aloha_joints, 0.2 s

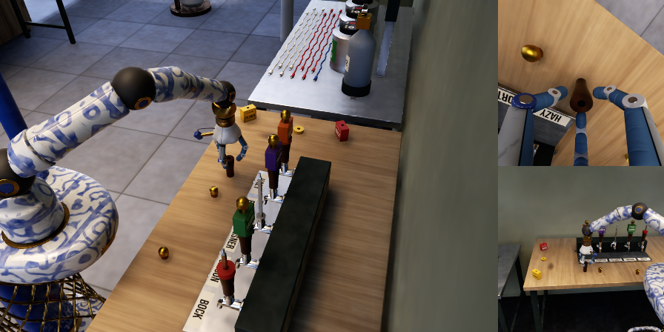R joints -41 63 29 69 -31 56 -16, 378 493 73, 0 1 -100, -1 100 1, 45, tips 0 -32 146, 26 15 145, -26 15 146. Torso joints 572. Base. Camera 816 -451 941, -28 70 -66, 94 33 -4
[-0.720, 1.092, 0.513, 1.204, -0.548, 0.972, -0.278, 0.32, 0.000, -0.032, 0.146, 0.026, 0.015, 0.145, -0.026, 0.015, 0.146, 0.572, 0.000, 0.000, 0.000]

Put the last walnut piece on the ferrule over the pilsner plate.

[-0.721, 1.092, 0.513, 1.205, -0.549, 0.970, -0.276, 0.33, 0.000, -0.031, 0.146, 0.026, 0.015, 0.147, -0.026, 0.015, 0.147, 0.572, 0.000, 0.000, 0.000]
